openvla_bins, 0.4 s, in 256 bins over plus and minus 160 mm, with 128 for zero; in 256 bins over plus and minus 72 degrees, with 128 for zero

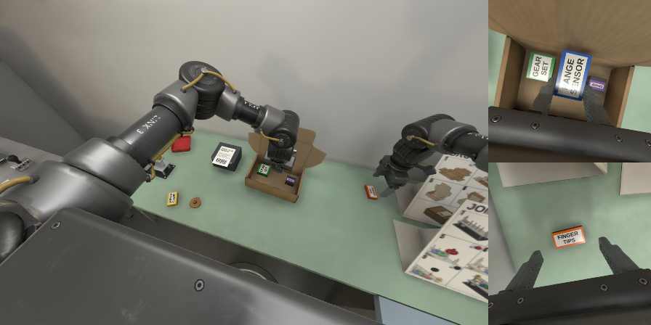R 566 90 677, 13 64 76, -20 77 -61, 89. L 146 18 701, 15 29 94, 92 30 -25, 43. Base. Camera 664, 0 -63 -78

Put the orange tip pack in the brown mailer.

131 153 157 128 127 126 99 131 161 165 128 128 128 77 128 128 128
